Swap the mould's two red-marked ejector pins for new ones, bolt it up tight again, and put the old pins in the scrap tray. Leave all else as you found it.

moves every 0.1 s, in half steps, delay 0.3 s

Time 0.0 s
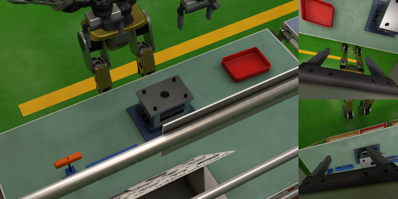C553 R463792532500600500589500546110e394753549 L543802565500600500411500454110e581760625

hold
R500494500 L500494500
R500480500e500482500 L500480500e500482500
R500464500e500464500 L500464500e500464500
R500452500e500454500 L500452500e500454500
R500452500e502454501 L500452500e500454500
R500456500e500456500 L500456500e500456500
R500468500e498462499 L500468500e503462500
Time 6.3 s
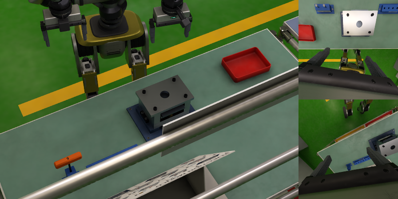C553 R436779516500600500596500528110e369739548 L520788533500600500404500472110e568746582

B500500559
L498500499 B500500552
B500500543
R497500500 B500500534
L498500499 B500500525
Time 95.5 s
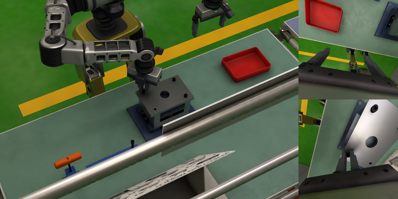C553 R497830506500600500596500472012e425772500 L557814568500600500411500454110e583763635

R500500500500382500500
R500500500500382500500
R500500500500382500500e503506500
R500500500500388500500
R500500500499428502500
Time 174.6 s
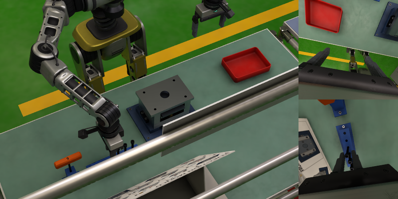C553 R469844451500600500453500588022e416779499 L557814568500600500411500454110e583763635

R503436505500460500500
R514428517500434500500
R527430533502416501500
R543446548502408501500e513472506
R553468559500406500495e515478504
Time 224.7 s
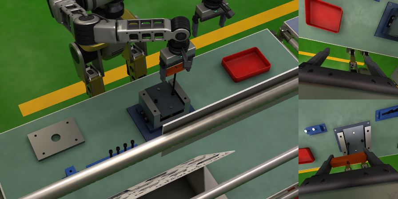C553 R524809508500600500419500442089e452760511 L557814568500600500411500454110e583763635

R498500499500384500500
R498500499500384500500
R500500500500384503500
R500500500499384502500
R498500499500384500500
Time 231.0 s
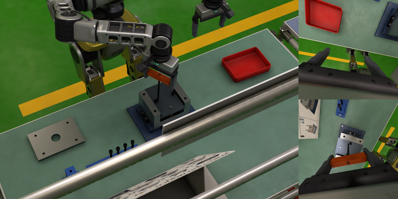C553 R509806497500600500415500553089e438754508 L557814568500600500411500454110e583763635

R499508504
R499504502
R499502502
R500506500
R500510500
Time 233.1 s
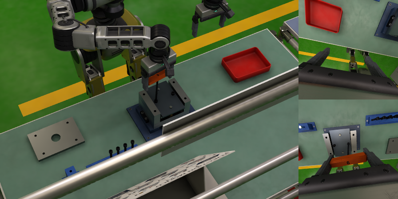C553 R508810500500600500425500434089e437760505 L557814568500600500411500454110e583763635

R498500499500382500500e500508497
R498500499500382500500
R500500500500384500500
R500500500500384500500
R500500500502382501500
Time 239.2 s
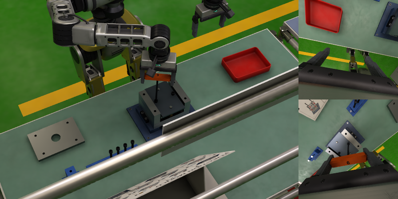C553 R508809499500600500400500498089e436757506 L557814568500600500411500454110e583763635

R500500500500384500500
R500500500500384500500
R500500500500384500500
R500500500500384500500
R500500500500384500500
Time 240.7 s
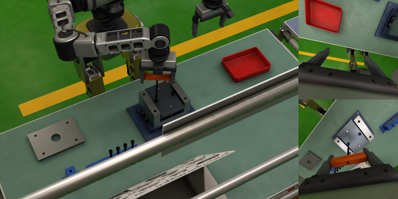C553 R508809499500600499600500508089e437768503 L557814568500600500411500454110e583763635

R500500500502392501500
R500500500500430500500
hold
R500500500500496500500
hold
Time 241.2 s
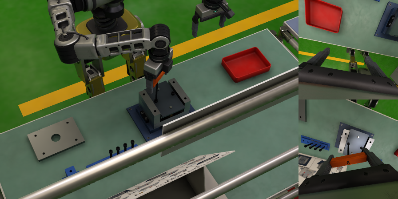C553 R508809499500600499543501590089e438770502 L557814568500600500411500454110e583763635

hold
R500492500500508500500
R500486500500520500500
R500486500500544500500
R499494502500568500500e497486503
R500498500500592500500
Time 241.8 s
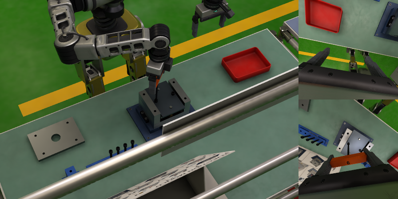C553 R508809499500600499534501594089e438771502 L557814568500600500411500454110e583763635

R500500500498610499500
R499500502498618499500
R499500502500620500500
R500498500501620498500
R502500501498620499500e496484505
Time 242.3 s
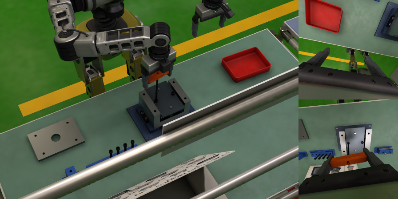C553 R508807499499600499586501551089e438768503 L557814568500600500411500454110e583763635

R500500500498620499500
R502498501498620499500
R500498500500620500500
R500500500500620500500
R500500500498622499500
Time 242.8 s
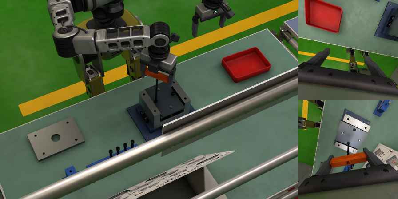C553 R508807500500600499584500446089e437765504 L557814568500600500411500454110e583763635

R500500500498622499500e498480506
R500498500500620500500
R500500500500620500500
R501500498498620499500
R501500498498620499500
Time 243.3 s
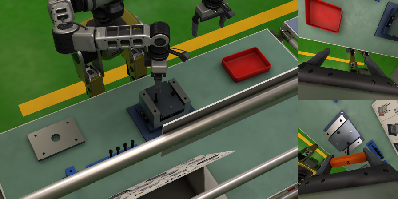C553 R508807500500600499490499401089e437761505 L557814568500600500411500454110e583763635

R500498500500622500500e500480510
R500498500500622500500
R500498500500620500500
R500500500500620500500
R500500500498622499500
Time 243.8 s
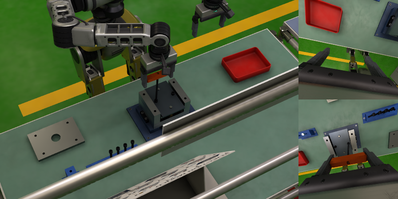C553 R508807499500600500406500465089e437757506 L557814568500600500411500454110e583763635

R500500500498614499500
R498502499500580500500
R500504500502542501500
R500508500500516500500e502494504
R500510500
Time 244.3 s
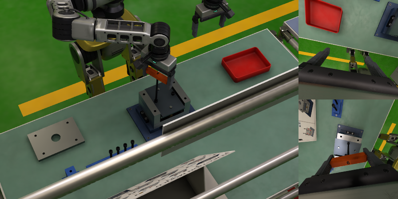C553 R508807499500600499426501567089e436753509 L557814568500600500411500454110e583763635

R500508500
R500504500500500500500
hold
hold
R500498500500478500500
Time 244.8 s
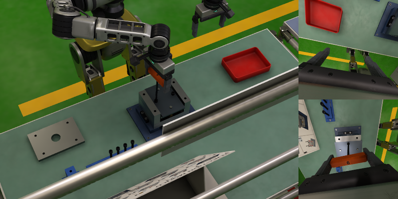C553 R508809499500600499440500580089e437752509 L557814568500600500411500454110e583763635

R500498500500452500500
R500500500500422500500
R500500500500398500500
R500500500500388500500
R500500500502386501500
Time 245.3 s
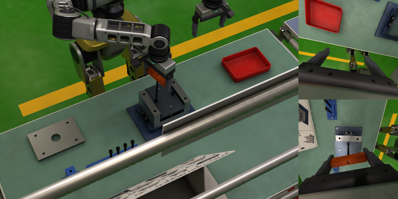C553 R508809499500600500428500569089e437753509 L557814568500600500411500454110e583763635

R500500500502384501500
R500500500500384500500
R499500502500384500500e499510494
R500500500500384500500
R500500500502384501500
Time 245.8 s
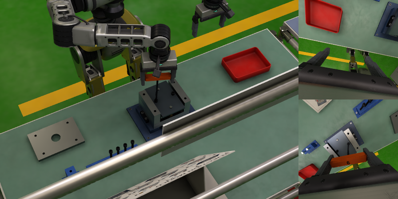C553 R508809499500600500403499477089e437758506 L557814568500600500411500454110e583763635

R500500500502384501500
R500500500500384500500
R499500502500384500500
R500500500500384500500e500508497
R498500499502384501500
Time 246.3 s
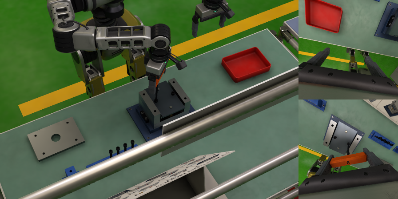C553 R508809500499600500473500404089e437762504 L557814568500600500411500454110e583763635

R498500499502384501500
R500500500500384500500
R500500500500384500500
R500500500502384501500
R501500498502384501500
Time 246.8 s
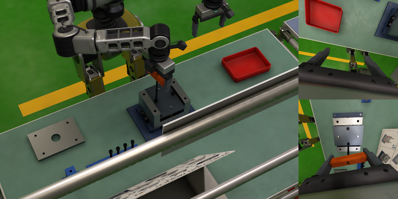C553 R508809500500600500571500430089e437765503 L557814568500600500411500454110e583763635

R500500500502384501500e500502500
R500500500500384500500
R500500500500384500500
R500500500502384501500
R501500498502390501500
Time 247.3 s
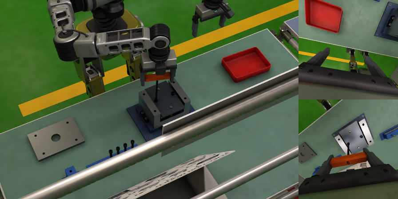C553 R508809499499600500596501528089e437768503 L557814568500600500411500454110e583763635

R500500500502430501500
R500500500500474500500
hold
hold
R500492500500510500500
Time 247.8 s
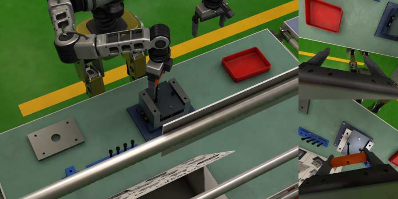C553 R508809499500600500534500594089e438770502 L557814568500600500411500454110e583763635

R500484500500522500500
R500484500500544500500
R500494503500566500500
R500500500500590500500
R500500500498610499500
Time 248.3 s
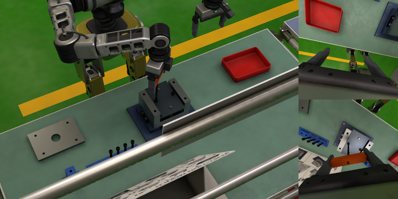C553 R508808499500600500539501592089e438769502 L557814568500600500411500454110e583763635

R500500500498618499500e495484503
R499500502500620500500
R500500500500620500500
R500500500498620499500
R500500500498620499500
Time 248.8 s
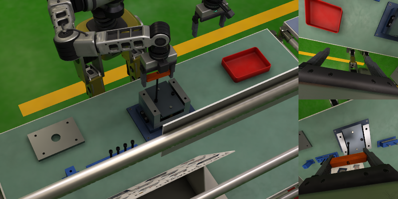C553 R508807499500600499595501531089e438767503 L557814568500600500411500454110e583763635

R500498500498622499500
R502498501500622500500e498482506
R502500501500620500500
R500500500498620499500
R500500500498620499500
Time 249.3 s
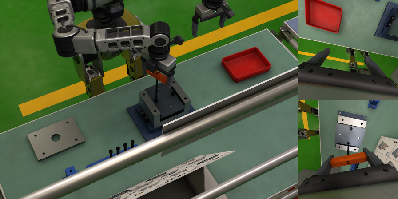C553 R508807499500600499570500429089e437764504 L557814568500600500411500454110e583763635

R500500500500620500500
R500498500500622500500
R501498498498622499500e498478509
R500500500498620499500
R500500500500620500500
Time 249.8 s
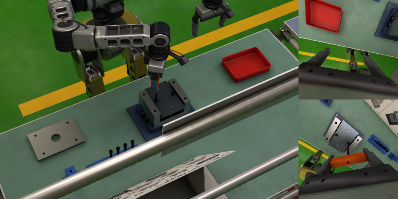C553 R508807500500600500479500402089e437760505 L557814568500600500411500454110e583763635

R500500500500620500500
R501498498498622499500
R500498500500622500500e500478513
R500498500500620500500
R500500500500614500500
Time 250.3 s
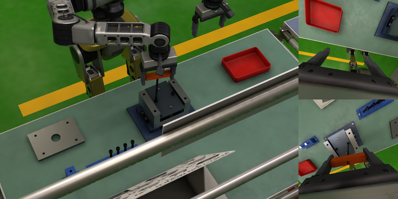C553 R508807499500600500401500486089e437756507 L557814568500600500411500454110e583763635

R498502499500580500500
R498504499500542500500
R500508500500516500500
R502512501
hold
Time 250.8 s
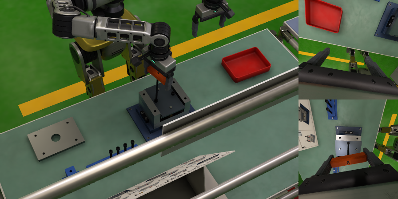C553 R508807499500600500434500575089e437751510 L557814568500600500411500454110e583763635

R500504500500500500500
hold
hold
R500500500500478500500
R500498500500452500500
R500498500500422500500
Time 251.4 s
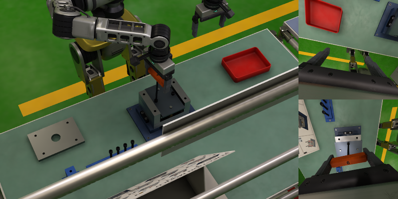C553 R508809499500600500440500580089e437752509 L557814568500600500411500454110e583763635

R500498500500398500500
R500498500500386500500
R500498500500384500500
R500498500500384500500e499512494
R500498500500384500500
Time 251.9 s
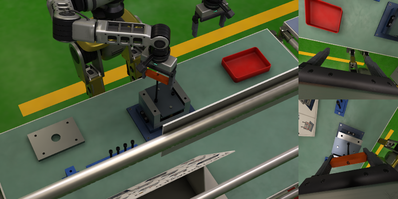C553 R508809499500600500408500539089e437754508 L557814568500600500411500454110e583763635

R500498500500384500500
R500498500500384500500
R500498500500384500500
R500498500500384500500
R500500500500384500500e500506497
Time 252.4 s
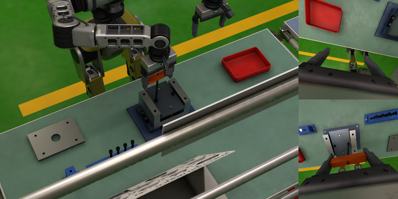C553 R508809500500600500421500438089e437759506 L557814568500600500411500454110e583763635

R500500500500384500500
R500500500500384500500
R500500500500384500500
R500500500500384500500
R500500500500384500500
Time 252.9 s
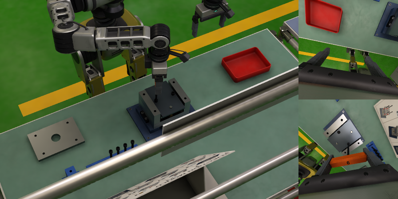C553 R508809500500600500516500401089e437762504 L557814568500600500411500454110e583763635

R500500500500384500500
R500500500502384501500
R500500500502384501500e501506498
R500500500502384501500
R500498500500384500500
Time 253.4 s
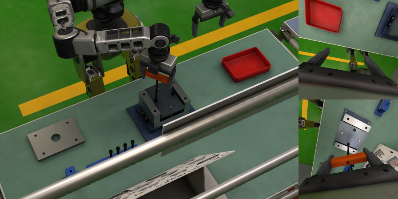C553 R508809500500600499594500466089e437766503 L557814568500600500411500454110e583763635

R500500500502384501500
R501500498502384501500
R500500500502392501500
R500500500500432500500
R500500500500474500500
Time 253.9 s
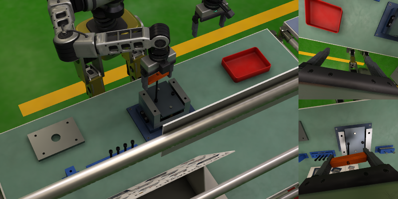C553 R508809499500600499575501566089e437769502 L557814568500600500411500454110e583763635

hold
hold
R500492500500508500500
R500484500500520500500
R499484502500544500500
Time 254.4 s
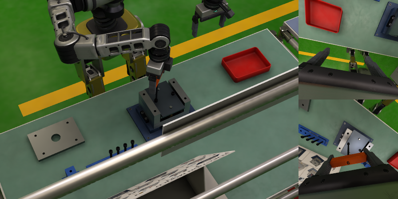C553 R508809499500600500533501595089e438770502 L557814568500600500411500454110e583763635

R499494502500568500500e497486503
R500500500498592499500
R500500500498610499500
R499500502500618500500
R500498500500620500500
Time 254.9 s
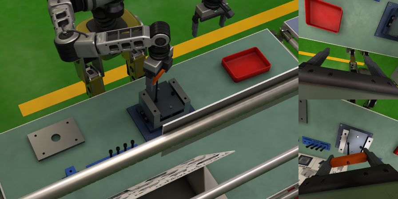C553 R508807499499600500560501580089e438768503 L557814568500600500411500454110e583763635

R502498501498620499500
R502500501498620499500e496484505
R500500500498620499500
R500500500500622500500
R500500500501620498500
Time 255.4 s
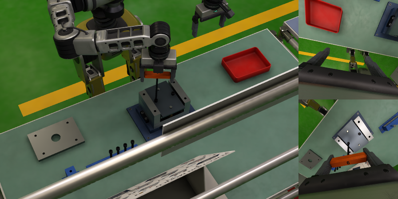C553 R508807499499600500600501498089e438766503 L557814568500600500411500454110e583763635

R500500500498620499500
R500498500498620499500e498480506
R502498501500622500500
R500500500500622500500
R501500498498620499500
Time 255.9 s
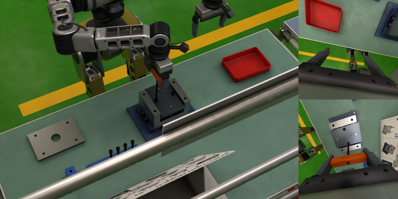C553 R508807500500600500533500406089e437763504 L557814568500600500411500454110e583763635

R500500500498620499500
R500498500500620500500e500480510
R500498500500620500500
R500498500500622500500
R500500500500622500500
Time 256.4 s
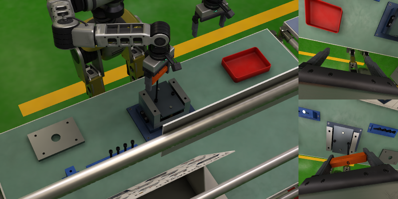C553 R508807500500600499430500428089e436758506 L557814568500600500411500454110e583763635

R500500497500620500500
R500500500500620500500
R500500500500614500500e501476514
R500500500500580500500
R498502499500542500500
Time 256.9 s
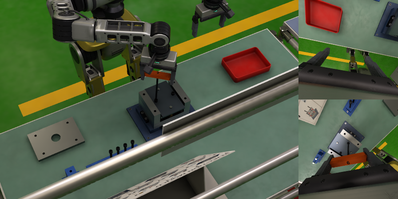C553 R508807499500600500405500530089e437754508 L557814568500600500411500454110e583763635

R500510500500516500500
R500512500500506500500
R500508500
hold
hold
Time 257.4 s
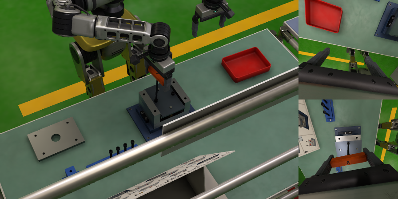C553 R508808499500600500440500580089e437750510 L557814568500600500411500454110e583763635

hold
R500500500500478500500
R500500500500452500500
R500500500500422500500
R500500500500398500500
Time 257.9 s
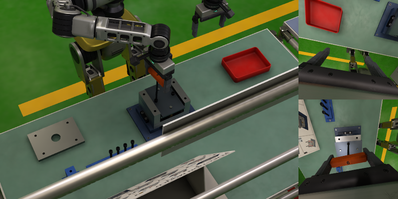C553 R508809499500600500439500579089e437751510 L557814568500600500411500454110e583763635

R500500500500386500500
R500500500500384500500
R500500500500384500500
R500500500500384500500
R500500500502384501500e501510496
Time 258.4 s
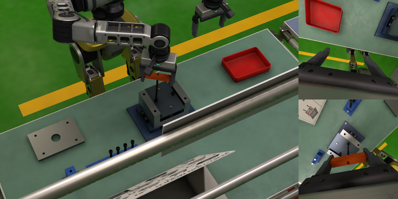C553 R508809499500600500400500508089e437755508 L557814568500600500411500454110e583763635

R500500500502384501500
R499500502500384500500
R499500502500384500500
R500500500500384500500
R500500500502384501500
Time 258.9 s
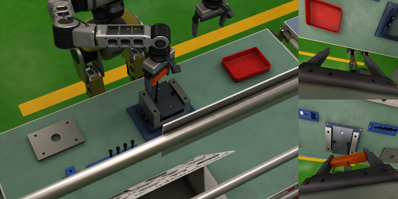C553 R508809500499600500445499417089e437759506 L557814568500600500411500454110e583763635

R500500500502384501500
R500500500502384501500e500508497
R500500500501384498500
R500500500501384498500
R500500500500384500500
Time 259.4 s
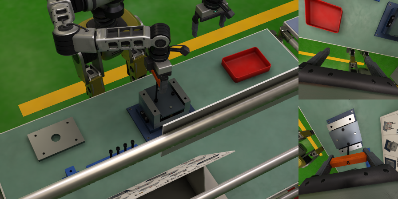C553 R508809500499600499546500411089e437763504 L557814568500600500411500454110e583763635

R500500500502384501500
R500500500502384501500
R500500500502384501500
R500500500500384500500e501506498
R500500500502384501500
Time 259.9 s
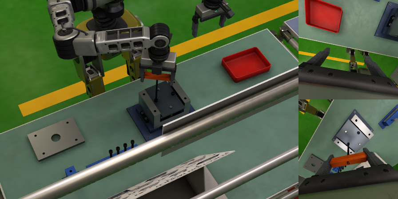C553 R508809499500600500600500497089e437766503 L557814568500600500411500454110e583763635

R500500500502384501500
R500500500502392501500
R500500500500430500500
hold
R500500500500496500500
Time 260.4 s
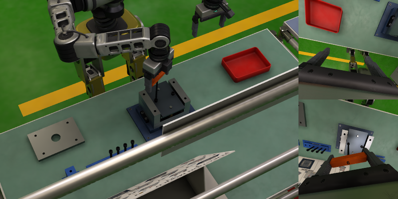C553 R508809499500600500551501586089e438769502 L557814568500600500411500454110e583763635

hold
R500498500
R500492500500508500500
R500484500500518500500
R500474500500530500500
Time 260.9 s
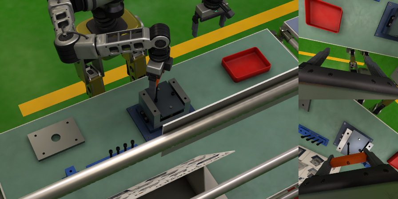C553 R508809499500600500532501595089e438770502 L557814568500600500411500454110e583763635

R498466499500544500500
R489462488498564499500e488466508
R475466477498582499500e472456508
R455480458500592500500e457472501
R439498445501594498500e447492492
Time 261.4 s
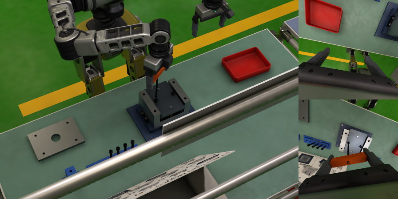C553 R508803499499600500557501582089e438767503 L557814568500600500411500454110e583763635

R431508436501594498500e440502492
R430508434500594500500
R428506433499594502500
R428506433499594502500
R428506433500594500500
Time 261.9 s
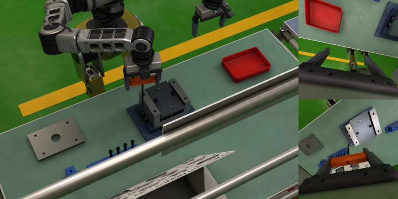C553 R493800486500600500599500512089e427762503 L557814568500600500411500454110e583763635

R430506434500592500500
R430508434500592500500
R430508434499594502500
R428506433499594502500e473500504
R428506433497594500500
